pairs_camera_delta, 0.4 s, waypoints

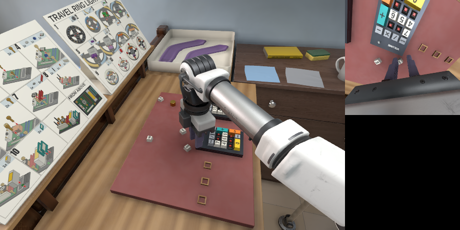R 69 72 588, 6 75 66, 37 60 -71, 24. Camera 1387, -6 -74 -67

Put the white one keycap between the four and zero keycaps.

position x=-24 y=+7 z=+14 rotation rx=-0.7 ry=-12.9 rz=-11.3
